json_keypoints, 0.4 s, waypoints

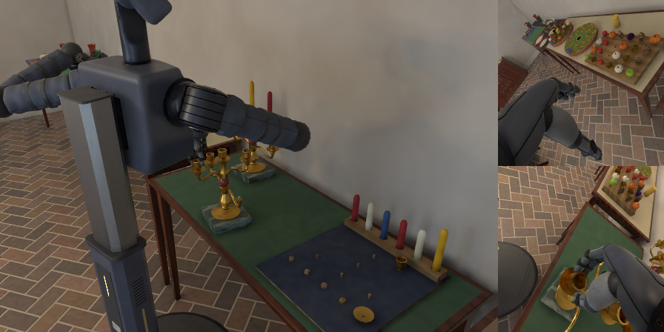R 261 44 270, -8 -24 -97, 31 92 -25, 30, tips 6 25 123, 25 69 124, 7 70 125, -10 43 56, -22 42 51. L 200 579 423, 0 0 -100, -62 -78 0, 96, tips 15 12 123, 21 -106 124, 4 -106 125, -13 -107 122, -28 -104 102. Camera -570 -929 889, 67 59 -45, 65 -76 -3
{"right": {"points": [270.3, 73.1, 386.0, 252.8, 21.2, 276.3, 268.3, 67.0, 263.6], "thumb": [6.5, 24.6, 123.4], "index": [25.2, 69.0, 124.5], "middle": [6.9, 70.2, 125.4], "ring": [-9.9, 42.9, 55.6], "little": [-21.7, 41.7, 50.9]}, "left": {"points": [199.7, 579.5, 543.1, 163.8, 534.0, 423.0, 236.1, 624.7, 423.1], "thumb": [15.1, 12.0, 123.1], "index": [21.1, -105.7, 124.2], "middle": [4.0, -106.2, 125.3], "ring": [-12.5, -106.9, 121.6], "little": [-28.1, -104.4, 102.2]}}

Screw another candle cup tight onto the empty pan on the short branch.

{"right": {"points": [270.4, 72.6, 398.1, 250.5, 13.5, 290.5, 270.8, 73.7, 273.7], "thumb": [12.7, 17.0, 123.9], "index": [23.9, 77.9, 124.7], "middle": [6.4, 77.7, 124.4], "ring": [-9.9, 41.3, 60.9], "little": [-21.2, 40.1, 55.6]}, "left": {"points": [199.7, 579.2, 543.2, 163.9, 533.7, 423.2, 236.1, 624.5, 423.3]}}
